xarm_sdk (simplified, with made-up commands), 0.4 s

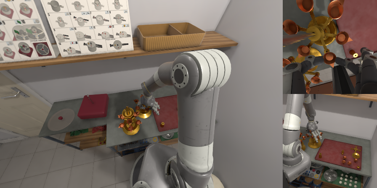R 437 261 182, 0 -2 -100, 12 -99 2, 31, tips 0 -29 158, 30 102 174, 0 25 160, -30 99 175. Base. Head 18 50. Camera 13 181 908, 61 19 -77, 30 -95 0
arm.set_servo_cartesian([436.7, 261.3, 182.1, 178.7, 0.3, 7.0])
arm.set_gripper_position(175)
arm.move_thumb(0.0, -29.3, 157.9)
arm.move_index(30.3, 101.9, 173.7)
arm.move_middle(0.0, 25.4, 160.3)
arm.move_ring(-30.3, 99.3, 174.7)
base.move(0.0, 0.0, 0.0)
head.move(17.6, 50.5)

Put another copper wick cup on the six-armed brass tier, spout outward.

arm.set_servo_cartesian([435.2, 270.4, 177.7, 179.3, -0.1, 4.5])
arm.set_gripper_position(92)
arm.move_thumb(0.0, -22.5, 154.9)
arm.move_index(30.3, 98.2, 174.7)
arm.move_middle(0.0, 15.4, 156.2)
arm.move_ring(-30.3, 94.0, 175.9)
base.move(-0.2, 0.0, 0.0)
